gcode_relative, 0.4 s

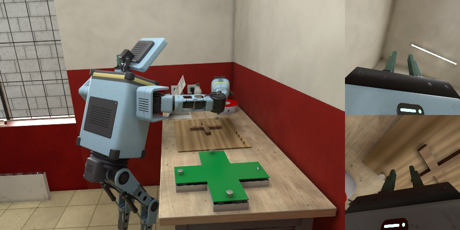R 561 -367 100, -1 -1 -100, -97 -24 1, 37. L 345 345 479, 7 4 100, -87 -49 8, 30. Base. Camera -912 -1116 635, 75 59 -32, 60 -80 -5

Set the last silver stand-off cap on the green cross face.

T1 G91 G1 X61.4 Y49.0 Z-11.8 A0.0 B0.2 C4.0 S37.3
